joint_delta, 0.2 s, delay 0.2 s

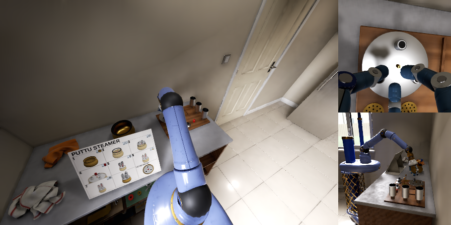R joints 9 51 -6 74 -1 33 103, 704 -164 109, 35 -17 -92, -41 -91 1, 20, tips 0 -18 147, 15 9 146, -15 9 147. Torso joints 595. Base. Camera 15 116 785, 66 -31 -68, -42 -91 0

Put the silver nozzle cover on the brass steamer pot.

R507545484431504560517501t500500500i500500500m500500500 B500500500
